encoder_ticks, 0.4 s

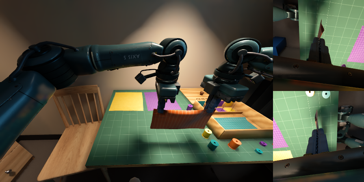R joints 115 65 -92 114 -72 104 134, 384 -289 1016, 0 0 -100, -99 -12 0, 2. L joints 111 -3 -88 80 -69 95 168, 385 -99 1016, -1 1 -100, 99 -10 -1, 2. Torso joints 307. Base. Head -1 31. Camera 119 -2 1259, 86 -1 -52, -2 -100 0
3354,2784,1000,3340,1230,3236,3572,2,3310,2019,1049,2963,1262,3128,3963,2,307,0,0,2048,2038,2401

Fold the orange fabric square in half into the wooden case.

3353,2796,1001,3339,1226,3242,3559,0,3311,2006,1050,2953,1262,3126,3966,0,307,0,0,2048,2038,2401
